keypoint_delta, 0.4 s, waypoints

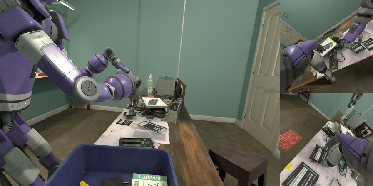R -36 288 860, 0 100 1, 10 -1 99, 45, tips 14 15 124, 24 73 126, 6 77 125, -10 43 56. L -105 137 1024, 0 100 0, -100 0 8, 96, tips 15 12 123, 21 -106 124, 4 -106 125, -13 -107 122. Base. Camera 329, 1 20 98, 100 -5 0

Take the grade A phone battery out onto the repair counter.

R498523508502501517500501487t502515498i499491498m500495499r500499500 L500500500500500500500500500 B500500500
